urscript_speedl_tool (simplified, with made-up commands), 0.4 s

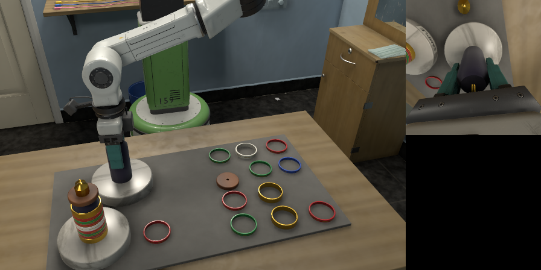R -207 565 702, 0 100 0, -8 0 100, 50. Base. Camera 669, 0 58 81, 100 1 0

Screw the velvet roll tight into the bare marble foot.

speedl(in_tool([0.000, 0.000, 0.001, 0.01, 0.00, 2.01]), a=5)
rq_move(145)
set_base([0.000, 0.000, 0.000])
